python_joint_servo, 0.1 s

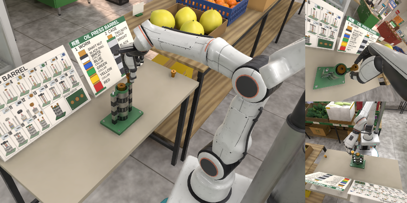R joints 22 -10 113 -31 51 16, 526 -221 232, -2 0 -100, 74 -67 -1, 20, tips 22 38 176, 21 96 178, 9 61 105, -14 57 94, -31 56 85. Torso joints 406. Base. Camera 73 635 959, 27 -69 -67, -91 -41 6
arm.servo_j([0.391, -0.173, 1.975, -0.542, 0.887, 0.271])
arm.gripper.move(0.020)
arm.move_thumb(0.022, 0.038, 0.176)
arm.move_index(0.021, 0.096, 0.178)
arm.move_middle(0.009, 0.061, 0.105)
arm.move_ring(-0.014, 0.057, 0.094)
arm.move_little(-0.031, 0.056, 0.085)
torso.move(0.406)
base.move(0.000, 0.000, 0.000)

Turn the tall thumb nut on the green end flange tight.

arm.servo_j([0.474, -0.186, 1.991, -0.254, 0.802, -0.139])
arm.move_index(0.021, 0.095, 0.178)
arm.move_middle(0.009, 0.062, 0.105)
arm.move_little(-0.030, 0.056, 0.085)
